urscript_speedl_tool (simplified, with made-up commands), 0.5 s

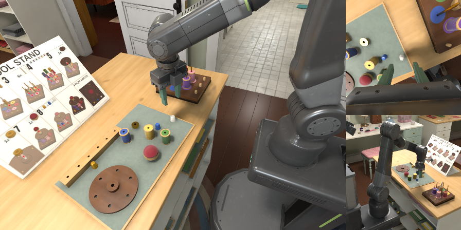R -33 428 509, 0 100 0, 77 0 64, 48. Base. Camera 541, -5 71 70, 100 6 0

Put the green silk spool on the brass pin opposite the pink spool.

speedl(in_tool([-0.113, -0.147, 0.059, -0.01, 0.00, -0.10]), a=5)
rq_move(144)
set_base([0.000, 0.000, 0.000])
